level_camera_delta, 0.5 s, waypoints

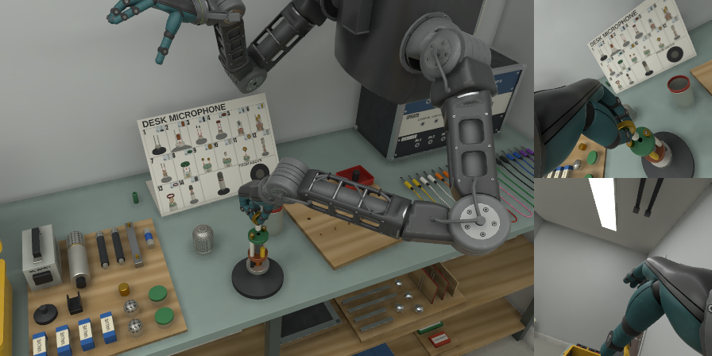R -251 380 926, -57 57 -59, -59 -79 -19, 96, tips 15 -12 123, 21 106 124, 4 106 125, -13 107 122. L -7 782 840, -3 100 4, 64 5 -77, 5, tips 14 -36 124, 24 -56 125, 6 -56 125, -10 -43 56. Base. Camera 1009, 1 62 78, 100 -2 0

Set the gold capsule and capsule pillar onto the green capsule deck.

Rt500500500 L500512500500500500495t501486496i498507497m499507496r500500500 B500500500
